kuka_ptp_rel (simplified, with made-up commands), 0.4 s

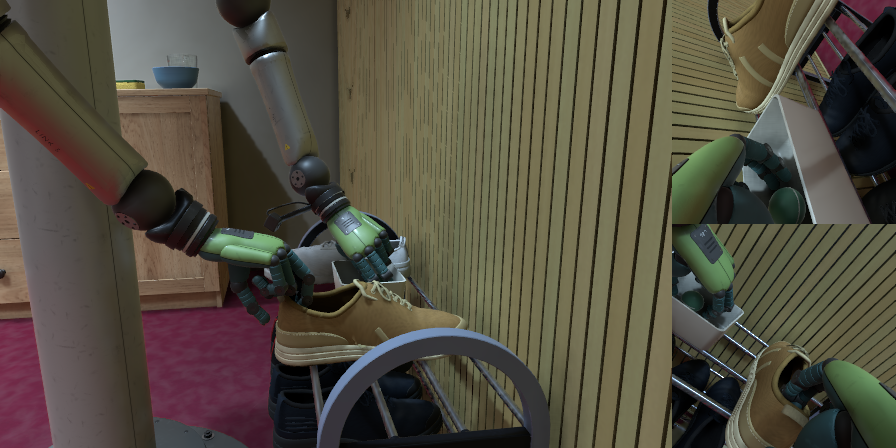R joints 2 8 -64 45 85 31 -49, 325 -35 468, 28 10 -96, 91 30 30, 34, tips 15 23 124, 23 72 126, 6 71 125, -10 40 67, -21 39 60. L joints 22 9 -93 17 -106 -22 134, 418 203 427, 39 31 -87, -56 83 5, 49, tips 15 -15 125, 21 -79 125, 4 -79 125, -9 -33 67, -20 -33 62. Camera 536 -641 727, -21 95 -22, 98 21 -2

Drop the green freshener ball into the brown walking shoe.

R: GRIP(34.2)
L: PTP_REL {A1 0.01, A2 -0.02, A3 -0.02, A4 -0.04, A5 -0.03, A6 0.00, A7 0.05}
L: GRIP(16.9)
L: SET_thumb({thumb_x 0.5, thumb_y -14.6, thumb_z -0.7})
L: SET_index({index_x 1.0, index_y 6.5, index_z 1.4})
L: SET_middle({middle_x -1.2, middle_y 6.0, middle_z 2.4})
